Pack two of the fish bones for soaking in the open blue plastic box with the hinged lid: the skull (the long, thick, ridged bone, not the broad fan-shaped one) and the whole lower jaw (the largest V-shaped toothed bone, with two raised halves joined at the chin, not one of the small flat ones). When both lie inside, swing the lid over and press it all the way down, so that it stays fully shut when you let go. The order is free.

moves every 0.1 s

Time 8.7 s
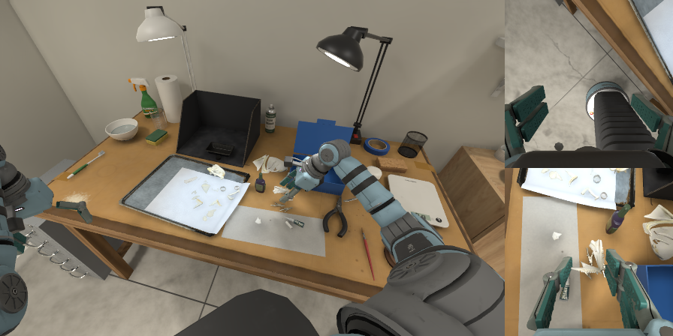C544 R529638370459588523529489595052e578601304 L385614316500600500586500551120e414575266

R536495533502519499500
R536496533502519499500
R537497533502519499500
R536498532503519498500
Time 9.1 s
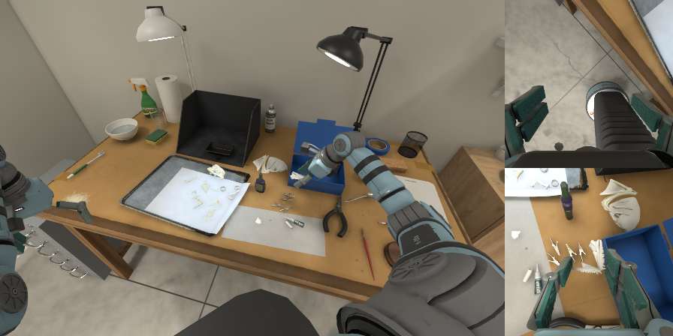C544 R545636384467588534554488583052e581595307 L385614316500600500586500551120e415575266

R536498532503519498500
R535499531502519498500
R534500530502519498500
R531502528502519498500
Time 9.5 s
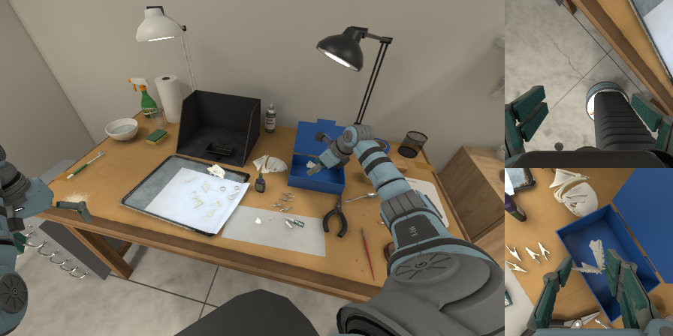C544 R559636397479588543574486566052e577592312 L385614316500600500586500551120e415575266

R530503527502519498500
R527503524502517498500
R522503519502514498500
R516502514502511498500
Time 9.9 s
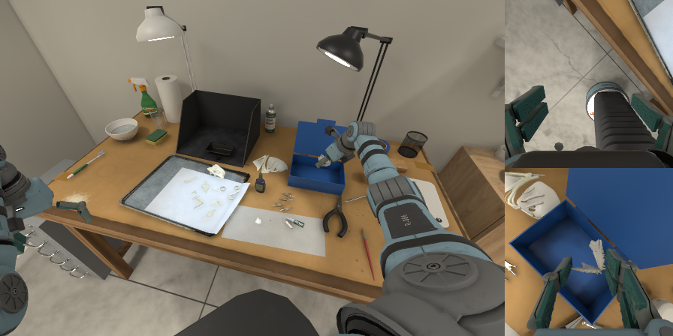C544 R570637406490587548587484547052e571588318 L385614316500600500586500551120e415575266

R509501509501507498500
R504501505500504499500
hold
hold
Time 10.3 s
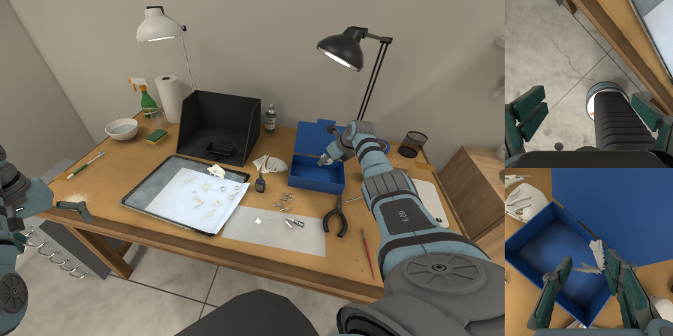C544 R572638408493587548589483542052e568586321 L386614316500600500586500551120e415575266

hold
R500499499
L500502500
Re502505499 L500505500e500505500
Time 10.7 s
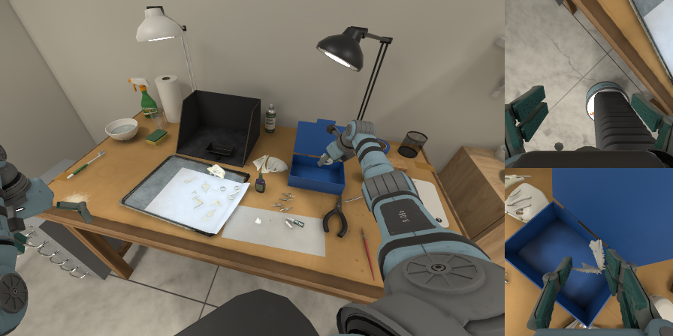C544 R572637408493587549589483543052e568586320 L385615316500600500586500551120e415575266

Re503508499 L500508499e500509500
Re503510499 L500509499e500511500
Re503509500 L500511500e500511500
R499499500e503511500 L500514500e500514500
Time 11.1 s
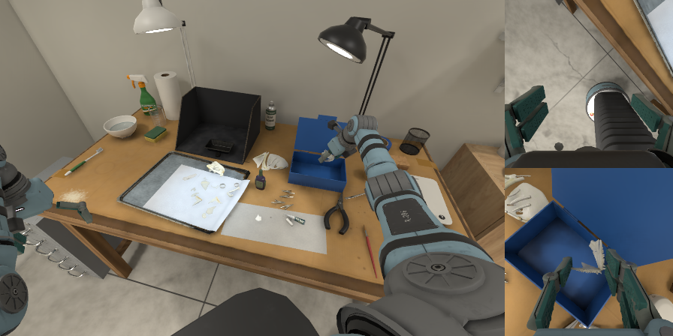C544 R572632408493587549589483542052e570584320 L386615316500600500586500551120e415574266

Re503512501 L500516500e500516500
Re503513501 L500517500e500518500
Re503513501 L500519500e500519500
Re503513502 L500519500e500520500
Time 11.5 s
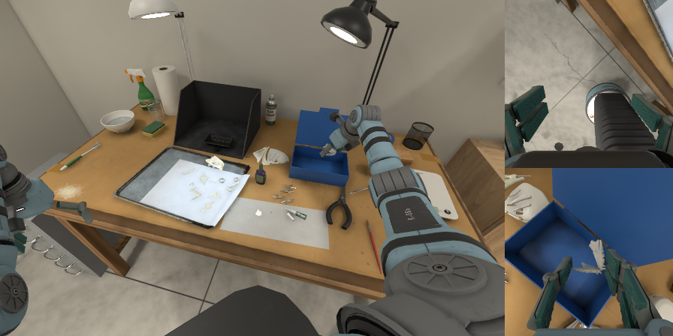C544 R572625408493587549589483542052e571582320 L386615316500600500586500551120e415574266

Re502513502 L500520499e500521500
R500499500e501513503 L500521499e500521500
Re501513503 L500522500e500521500
Re500513503 L500522500e500522500
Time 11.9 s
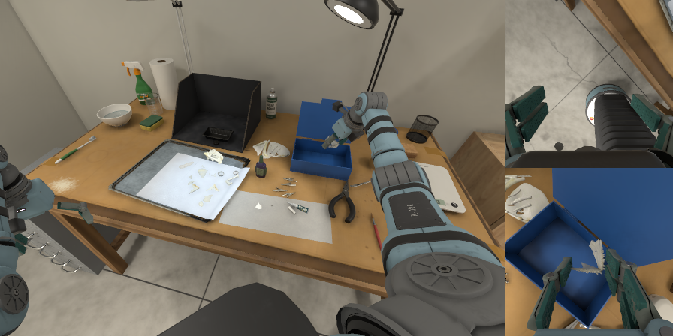C544 R572615408493587549589483543052e572579322 L386615316500600500586500551120e415574266

Re500513503 L500520500e499522500
Re499513504 L500521500e500522500
Re498513504 L500520500e500521500
Re498511504 L499518500e500519500
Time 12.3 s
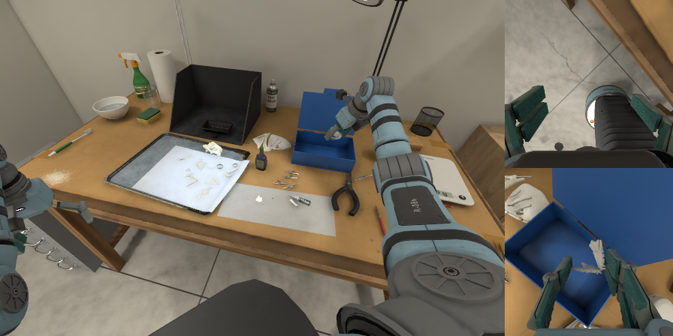C544 R572606408493587549589483543052e571575323 L386614316500600500586500551120e415574266

Re497510504 L500518499e500518500
Re497508503 L500515499e500516500
R500501500e498508503 L500514500e500514500
Re498507502 L500512500e500512500
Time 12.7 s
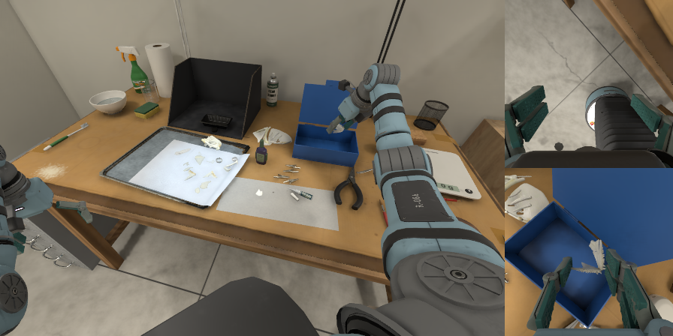C544 R572599408493587549589483543052e570572325 L385614316500600500586500551120e415574266

L500509500e500509500
L500507499e500507500
L500505499e500505500
hold
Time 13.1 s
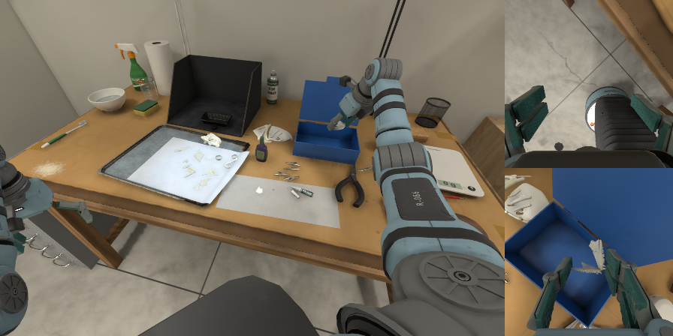C544 R572597408493587548589483543052e570571326 L386614316500600500586500551120e415575266

hold
hold
R499511499501500500500 L500500500
R499521499
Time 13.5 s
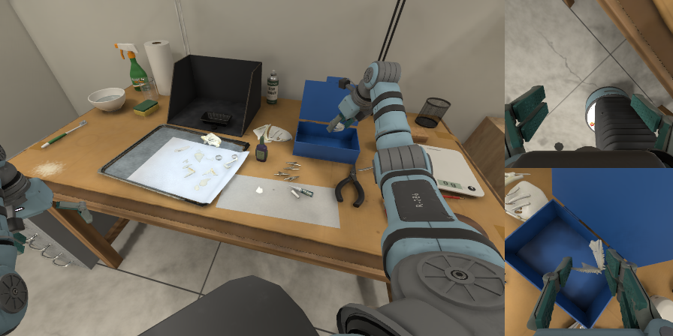C544 R572600408494587549589483542052e570572325 L386614316500600500586500551120e415575266

R499528500
R500530500
R500527499
R500520499
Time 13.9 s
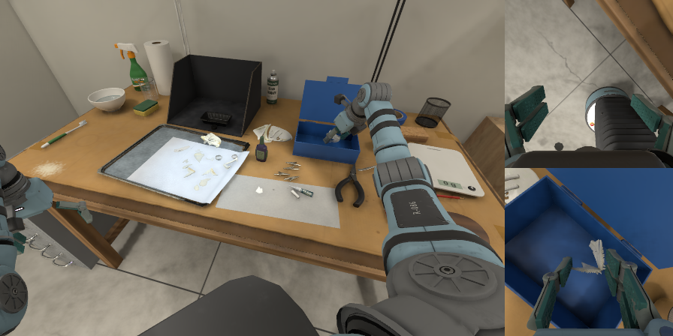C544 R571611408493587549589483542052e572578322 L385614316500600500586500551120e415575266

R500514499
R500510499
R500505500
R500502500500500499513
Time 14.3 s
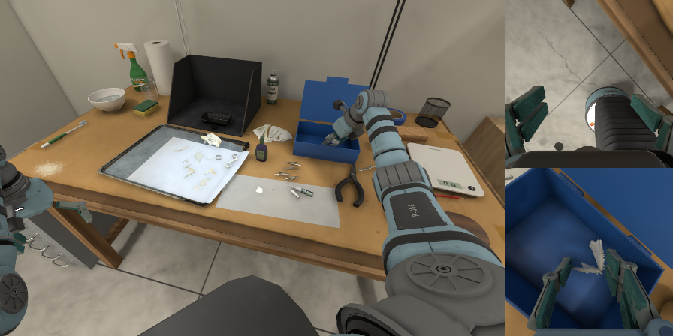C544 R571615408493587549589483542052e572580321 L385614316500600500586500551120e415575266

hold
hold
hold
hold
hold
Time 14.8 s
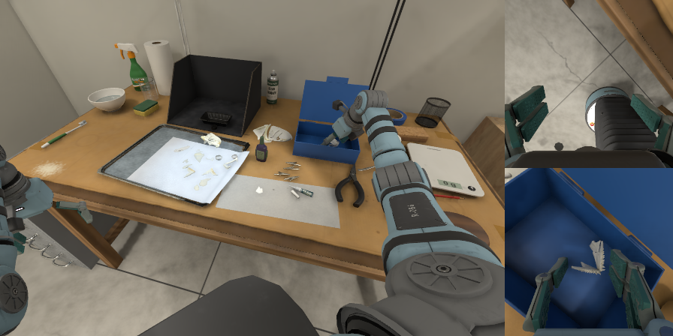C544 R571615408494587549589482542065e572580321 L386614316500600500586500551120e415575266

R500489500
R499476500
R492465500501499501500
R483461500502497502500
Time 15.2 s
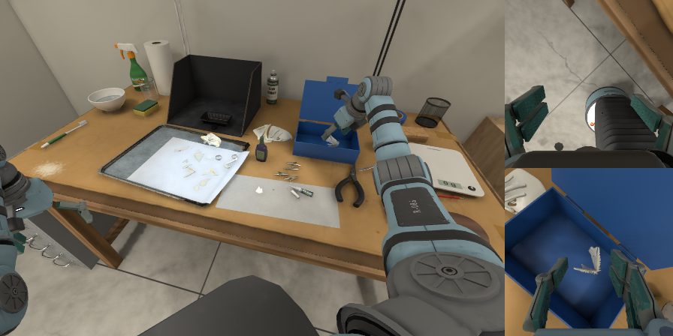C544 R569604408493586550589482543065e571577323 L385614316500600500586500551120e415575266

R469467500503495503500
R456477501504493505500
R449485501504492505500
R446489501504492505503
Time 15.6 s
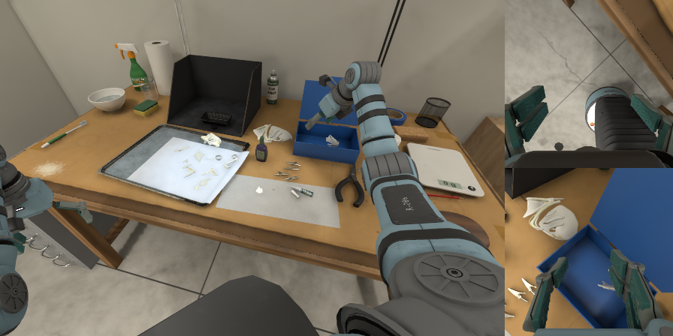C544 R551595408483583554585484550065e566577325 L386614316500600500586500551120e415575266

R446492501504493505500
R445494501504493505504
R447496500504493505500
R447497500504493505500
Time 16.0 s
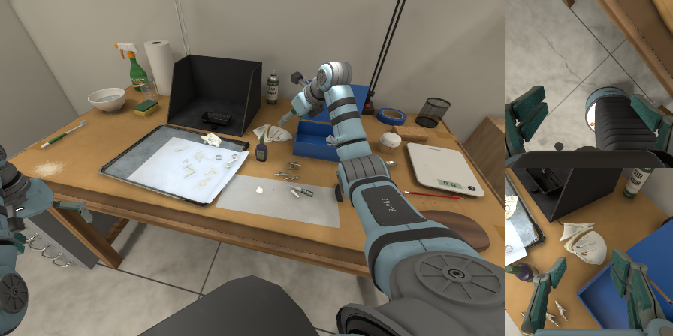C544 R528592409473578556581486558069e555580327 L386614316500600500586500551120e415575266

R447498500504494505500
R446500500504494505504
R446501501504493505500
R447503501504493504500
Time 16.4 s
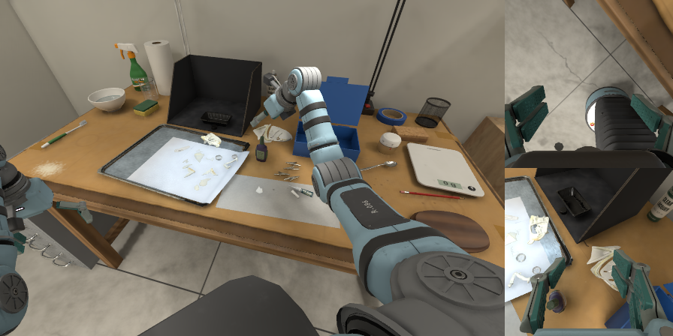C544 R506592409463573557576488564073e543583327 L386614316500600500586500551120e415575266

R446504500505493504500
R447505500505493505500
R448507500504494505500
R449508500504494505500
